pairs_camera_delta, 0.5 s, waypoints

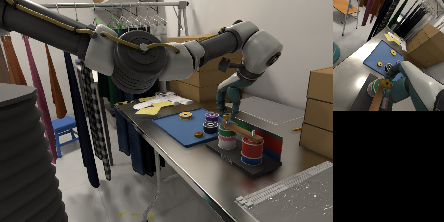R 190 9 711, 6 94 34, -40 -28 87, 23, tips 15 27 124, 24 65 126, 7 65 125, -10 42 57, -22 41 52. Base. Camera 384, -6 -94 -34

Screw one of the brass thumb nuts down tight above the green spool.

position x=+0 y=+5 z=+2 rotation rx=+0.0 ry=-0.3 rz=+0.1 grip=-14 thumb thumb_x=+1 thumb_y=+8 thumb_z=-2 index index_x=-1 index_y=-4 index_z=-1 middle middle_x=+0 middle_y=-3 middle_z=-1 ring ring_x=+0 ring_y=+0 ring_z=+0 little little_x=+0 little_y=+0 little_z=+0 | base forward=+0 left=+0 turn_left=+0.0
